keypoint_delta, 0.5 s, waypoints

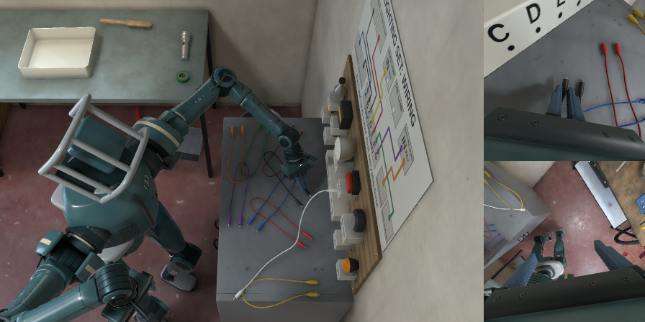R -254 1082 264, 0 100 0, -47 0 -88, 110. L 214 1476 794, 32 81 -49, -84 0 -54, 10. Base. Camera 2421, -1 85 52, 100 1 0

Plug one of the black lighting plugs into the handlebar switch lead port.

R500500500 L464367557554500540525500540 B500500500
